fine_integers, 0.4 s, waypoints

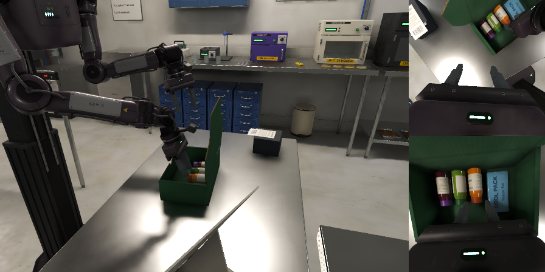R 544 -37 54, 36 0 -93, 1 -100 0, 38. L 496 163 220, 28 -11 -95, -69 -72 -12, 66. Base. Camera 760 -783 544, -18 89 -42, 98 19 -1
54374,-3748,5428,-30873,-110,-5767,3772,49623,16288,21985,-28647,11835,-4719,6564,0,0,0

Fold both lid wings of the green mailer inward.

53636,-4363,11446,-30845,-78,-5706,3772,52724,15587,22827,-27688,14131,-4208,6564,-6,-4,0
